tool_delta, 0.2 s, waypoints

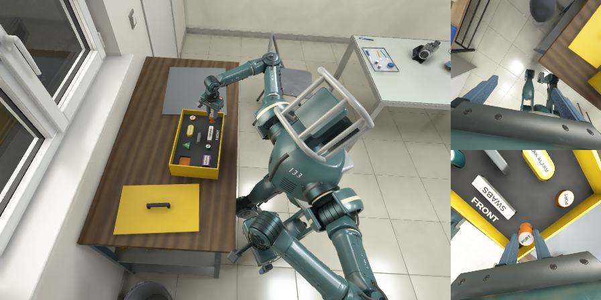R -29 989 919, 0 100 1, -84 0 54, 30. L 118 784 188, 0 100 0, -36 0 93, 110. Base. Camera 1107, 3 82 57, 100 -4 0

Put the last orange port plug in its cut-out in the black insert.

R500500507500500500495 L500500500 B500500500
